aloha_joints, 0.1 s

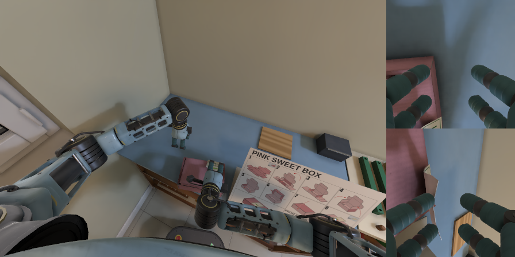R joints 24 24 -87 115 -31 -96 92, 386 -41 163, 82 -12 -56, 55 -8 83, 25, tips 19 -24 131, 19 17 131, -19 16 130, -19 -22 131. L joints 49 28 -62 88 52 -91 -136, 497 120 166, 6 -1 -100, 99 -11 6, 41, tips 19 28 131, 19 -29 131, -19 -29 131, -19 28 131. Torso joints 872. Base. Head 9 52. Camera 128 13 745, 61 9 -78, 15 -99 0
[0.852, 0.481, -1.083, 1.544, 0.900, -1.596, -2.374, 0.37, 0.019, 0.028, 0.131, 0.019, -0.029, 0.131, -0.019, -0.029, 0.131, -0.019, 0.028, 0.131, 0.417, 0.415, -1.513, 2.000, -0.543, -1.673, 1.599, 0.22, 0.019, -0.024, 0.131, 0.019, 0.017, 0.131, -0.019, 0.016, 0.130, -0.019, -0.022, 0.131, 0.872, 0.000, 0.000, 0.000, 0.149, 0.900]

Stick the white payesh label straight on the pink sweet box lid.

[0.891, 0.238, -1.137, 1.329, 0.850, -1.591, -2.284, 0.36, 0.019, 0.028, 0.131, 0.019, -0.028, 0.131, -0.019, -0.028, 0.131, -0.019, 0.029, 0.131, 0.417, 0.415, -1.513, 2.001, -0.544, -1.673, 1.599, 0.22, 0.019, -0.024, 0.131, 0.019, 0.017, 0.131, -0.019, 0.016, 0.131, -0.019, -0.022, 0.131, 0.872, 0.000, 0.000, 0.000, 0.148, 0.900]
